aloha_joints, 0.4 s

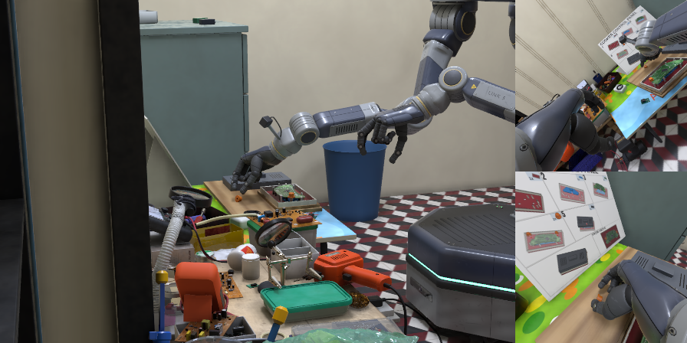R joints -27 40 37 48 -57 -43 97, 703 -173 372, 53 22 -82, 39 -92 1, 13, tips 15 27 124, 15 67 125, 7 44 74, -10 40 66, -22 39 59. L joints 79 42 -112 129 4 -64 44, 430 132 508, 30 -7 -95, -93 20 -31, 57, tips 15 -10 124, 23 -83 125, 6 -83 125, -10 -41 66, -21 -39 59. Torso joints 169. Base. Camera 1129 1888 903, -22 -95 -23, -97 23 -2
[1.376, 0.734, -1.946, 2.256, 0.074, -1.114, 0.769, 0.60, 0.015, -0.010, 0.124, 0.023, -0.083, 0.125, 0.006, -0.083, 0.125, -0.010, -0.041, 0.066, -0.021, -0.039, 0.059, -0.479, 0.707, 0.644, 0.840, -1.002, -0.751, 1.686, 0.14, 0.015, 0.027, 0.124, 0.015, 0.067, 0.125, 0.007, 0.044, 0.074, -0.010, 0.040, 0.066, -0.022, 0.039, 0.059, 0.169, 0.000, 0.000, 0.000]

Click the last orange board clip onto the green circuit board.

[1.376, 0.734, -1.946, 2.256, 0.074, -1.114, 0.769, 0.60, 0.015, -0.011, 0.124, 0.023, -0.082, 0.125, 0.006, -0.083, 0.125, -0.010, -0.041, 0.065, -0.021, -0.039, 0.059, -0.465, 0.708, 0.630, 0.781, -1.063, -0.741, 1.784, 0.14, 0.015, 0.027, 0.124, 0.015, 0.067, 0.125, 0.006, 0.044, 0.074, -0.010, 0.040, 0.065, -0.021, 0.039, 0.058, 0.169, 0.000, 0.000, 0.000]
